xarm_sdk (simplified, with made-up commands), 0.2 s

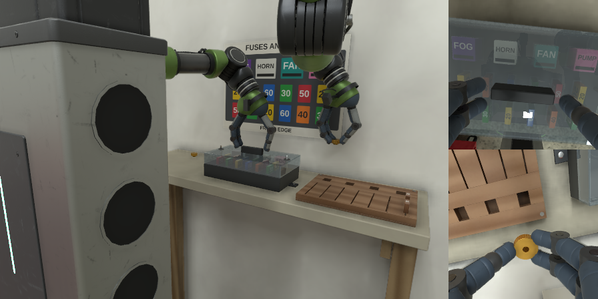R 532 -184 980, 7 0 -100, 15 99 1, 14, tips 0 -15 144, 12 17 146, -12 15 146. L 453 34 951, 6 1 -100, -1 -100 -1, 75, tips 0 46 145, 12 -46 147, -12 -45 147. Base. Camera -296 -344 1118, 83 52 -22, 54 -84 1
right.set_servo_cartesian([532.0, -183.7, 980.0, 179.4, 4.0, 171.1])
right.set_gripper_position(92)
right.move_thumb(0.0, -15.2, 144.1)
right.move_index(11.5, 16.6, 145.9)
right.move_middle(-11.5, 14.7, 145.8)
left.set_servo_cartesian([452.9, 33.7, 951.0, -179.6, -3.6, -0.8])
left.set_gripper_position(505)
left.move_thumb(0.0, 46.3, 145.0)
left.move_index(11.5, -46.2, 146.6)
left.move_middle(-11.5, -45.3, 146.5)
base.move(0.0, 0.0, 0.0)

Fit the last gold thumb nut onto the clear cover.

right.set_servo_cartesian([531.9, -183.6, 980.2, 179.5, 4.1, 171.1])
right.set_gripper_position(4)
right.move_thumb(0.0, 0.2, 137.7)
right.move_index(11.5, 4.3, 141.5)
right.move_middle(-11.5, -0.6, 139.6)
left.set_servo_cartesian([464.0, 62.9, 976.4, -179.4, -3.4, 3.6])
left.set_gripper_position(510)
left.move_thumb(0.0, 47.1, 145.0)
left.move_index(11.5, -46.3, 146.5)
left.move_middle(-11.5, -45.4, 146.4)
